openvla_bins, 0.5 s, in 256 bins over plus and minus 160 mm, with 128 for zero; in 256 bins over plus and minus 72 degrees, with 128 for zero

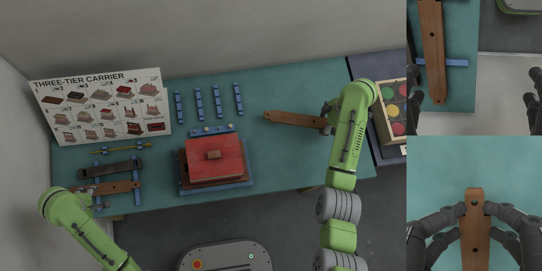R 417 -41 1215, 0 27 96, -15 95 -26, 16, tips 18 -15 146, 18 17 146, -18 26 146, -18 -25 146. L -338 233 1095, 0 27 96, 15 95 -26, 126, tips 18 74 147, 18 -74 147, -18 -74 147, -18 74 147. Base. Camera 1235, -1 -26 -96

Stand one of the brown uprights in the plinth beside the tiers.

124 125 105 125 135 145 2 128 128 128 128 128 128 128 128 128 128 128 128 128 128 128 128 128 128 255 128 128 128 128 128 128 128 128 128 128 128 128 128 128 128
